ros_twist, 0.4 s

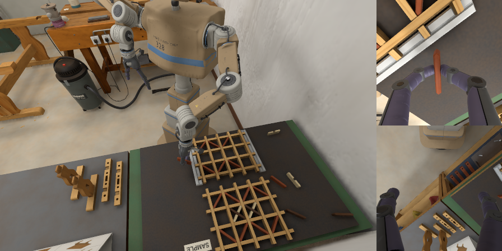R 345 -24 339, 0 0 -100, 0 100 0, 126, tips 0 -74 146, 0 74 147. L 480 348 84, 14 3 -99, 97 22 14, 3, tips 0 7 145, 0 -12 145. Base. Camera 777 600 881, -49 -37 -79, -56 83 -4

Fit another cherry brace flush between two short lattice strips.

right_twist: {linear: {x: -0.001, y: 0.001, z: 0.000}, angular: {x: 0.00, y: 0.00, z: 0.00}}
right_gripper: {position: 0.126}
right_thumb: {thumb_x: 0.000, thumb_y: 0.000, thumb_z: 0.000}
right_index: {index_x: 0.000, index_y: 0.000, index_z: 0.000}
left_twist: {linear: {x: -0.217, y: 0.126, z: 0.003}, angular: {x: 0.00, y: 0.09, z: -0.15}}
left_gripper: {position: 0.000}
left_thumb: {thumb_x: 0.000, thumb_y: 0.000, thumb_z: 0.000}
left_index: {index_x: 0.000, index_y: 0.000, index_z: 0.000}
cmd_vel: {linear: {x: 0.000, y: 0.000}, angular: {z: 0.000}}
